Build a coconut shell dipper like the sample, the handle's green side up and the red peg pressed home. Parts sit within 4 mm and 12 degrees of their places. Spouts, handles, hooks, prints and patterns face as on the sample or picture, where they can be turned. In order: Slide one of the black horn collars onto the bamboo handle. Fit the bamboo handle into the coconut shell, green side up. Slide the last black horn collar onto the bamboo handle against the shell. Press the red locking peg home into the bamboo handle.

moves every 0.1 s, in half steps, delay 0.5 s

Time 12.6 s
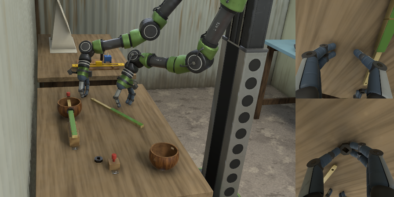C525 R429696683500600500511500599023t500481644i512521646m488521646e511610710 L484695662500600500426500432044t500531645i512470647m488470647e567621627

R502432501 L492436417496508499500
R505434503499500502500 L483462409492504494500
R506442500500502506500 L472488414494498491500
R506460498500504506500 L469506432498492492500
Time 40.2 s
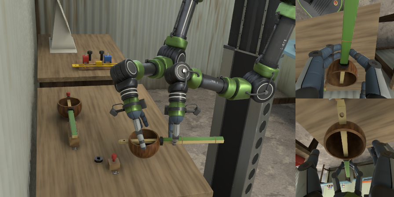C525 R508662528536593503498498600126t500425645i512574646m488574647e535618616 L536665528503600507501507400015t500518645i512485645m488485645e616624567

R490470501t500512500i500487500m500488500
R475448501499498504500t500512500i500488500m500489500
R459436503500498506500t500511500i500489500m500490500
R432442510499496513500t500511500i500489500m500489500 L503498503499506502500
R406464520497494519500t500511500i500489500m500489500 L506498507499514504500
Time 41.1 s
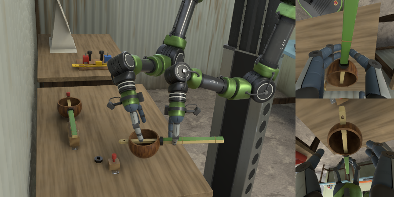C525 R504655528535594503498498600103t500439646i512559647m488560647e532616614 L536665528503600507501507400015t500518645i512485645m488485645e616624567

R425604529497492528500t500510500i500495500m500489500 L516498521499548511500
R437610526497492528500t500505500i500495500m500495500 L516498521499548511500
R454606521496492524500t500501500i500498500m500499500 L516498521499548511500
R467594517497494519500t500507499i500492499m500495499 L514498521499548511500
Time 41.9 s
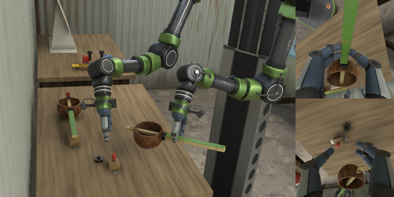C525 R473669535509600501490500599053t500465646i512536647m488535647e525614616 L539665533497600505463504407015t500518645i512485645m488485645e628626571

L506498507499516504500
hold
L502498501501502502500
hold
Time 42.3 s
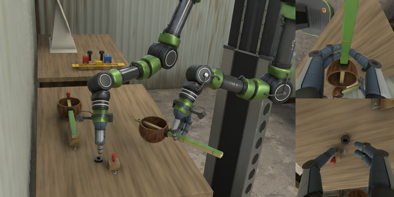C525 R469683537501600500487500599045t500469645i512531646m488532647e525615617 L541665536494600505439500420015t500518645i512485645m488485645e636626573

hold
hold
R501512502501498502500
R497524503 L501496502
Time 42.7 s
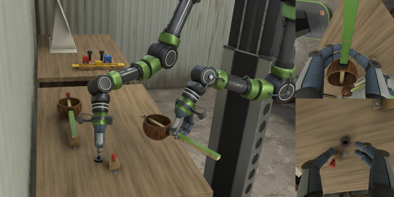C525 R468685537500600500487500599048t500467645i512532646m488532647e525615617 L542665537492600505430498428015t500518645i512485645m488485645e639626574

R497536503500496500500
R497540503500498500500
R499538504
R501532502
R502524501 L502498501
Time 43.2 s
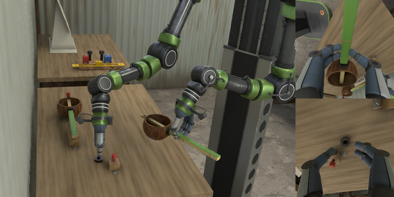C525 R468685537500600500487500599049t500467645i512532646m488532647e525615617 L542665537492599506431498428015t500518645i512485645m488485645e639626574

R502518501
R502512501 Li500524489m500525488
hold
hold
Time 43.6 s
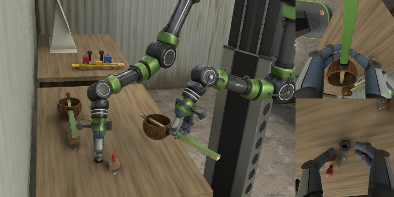C525 R467692538500600500485500599049t500467645i512532646m488532647e523613615 L542665537492599506431498428015t500518645i512485645m488485645e639626574

hold
Rt500504500i500496500m500496500
Rt500512500i500488500m500488500
hold
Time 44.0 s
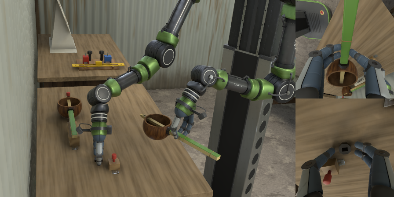C525 R467696538500600500485500599049t500467645i512532646m488532647e522613614 L542665537492599506431498428015t500517645i512485645m488485645e639626574

Rt500512500i500488500m500488500
Rt500503499i500498499m500497499
Rt500510497i500493498m500493498
Rt500517492i500488495m500488495
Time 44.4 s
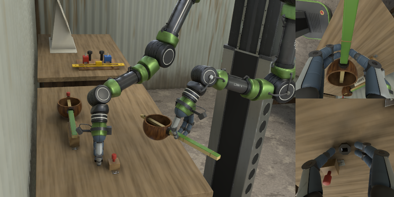C525 R467696538500600500485500599045t500468645i512531646m488531647e522613614 L542665537492599506431498428015t500517644i512485645m488485646e639626574

Rt500519492i500486495m500485495
Rt500518493i500485495m500484495
hold
hold
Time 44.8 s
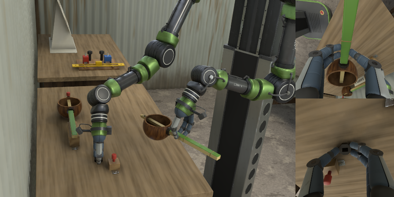C525 R467696538500600500485500599027t500478645i512521646m488521647e522613614 L542665537492599506431498428015t500517644i512485645m488485646e639626574

hold
hold
R500500500
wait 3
R503482503
R504466507499502496500
R510448520493508483500
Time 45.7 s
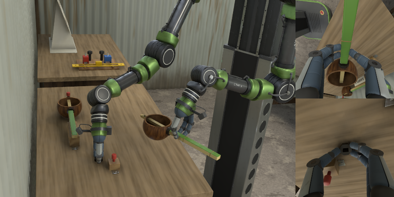C525 R467696538500600500485500599023t500481644i512521646m488521646e522613614 L542665537492599506431498428015t500517644i512485645m488485646e639626574

R516442535489516468500
R521444548483522455500
R525448555481526447500
R526454557480528443500
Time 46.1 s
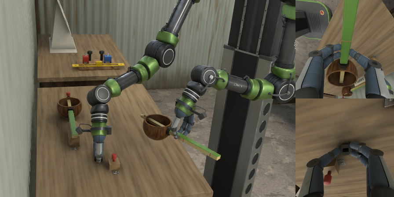C525 R467694538500600500485500599023t500481644i512521646m488521646e523613615 L542665537492599506431498428015t500517644i512485645m488485646e639626574

R528460559480528441500
R531464560479528439500
R533466561479528439500
R534468563480528441500
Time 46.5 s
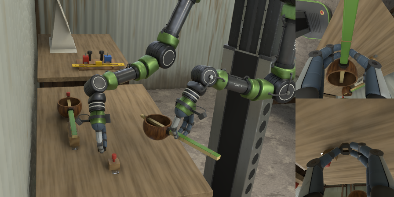C525 R470686543517598493495508600023t500481644i512521646m488521646e523615619 L542665537492599506431498428015t500517644i512485645m488485646e639626574

R536468563480528441500
R538472562480528441500
R540472562480528441500t500516494i500484494m500484494
R539474560480528441500
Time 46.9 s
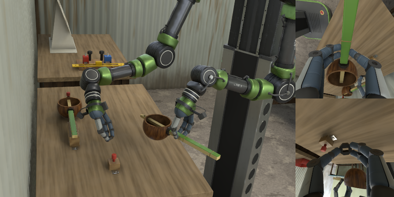C525 R475680552546586478515517597023t500481644i512521646m488521646e523618627 L542665537492599506431498428015t500517644i512485645m488485646e639626574

R544476561479528439500
R545476558479528439500
R549476557480528441500
R552478552481526445500
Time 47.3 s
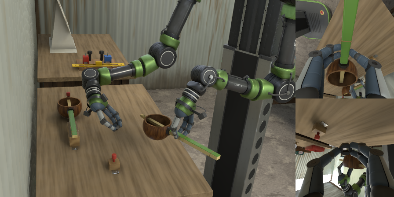C525 R481674562567563460537519591023t500481644i512521646m488521646e526620635 L542665538492599506431498428015t500517644i512485645m488485646e639626574

R554480545482522451500
R552484531488516462500
R547488514492510477500
R532492504497504488500
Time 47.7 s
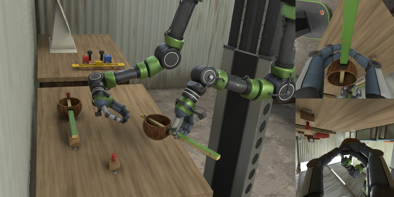C525 R488669572575532442557512581023t500480644i512520646m488520646e532623642 L542665538492599506431498428015t500517644i512485645m488485646e639626574

hold
hold
hold
R507502496498498501500 Lt500468481i500523490m500526487
